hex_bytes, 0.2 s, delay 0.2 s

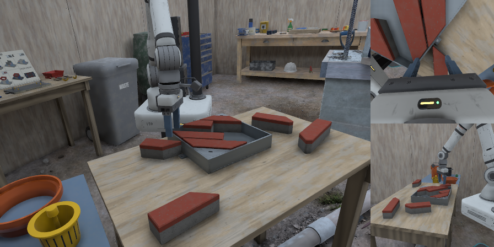R -62 327 728, -1 100 -5, -28 -5 -96, 66. Base. Camera 416, -3 39 92, 100 7 0

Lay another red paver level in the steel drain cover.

77A86382D81C80880666C800800800
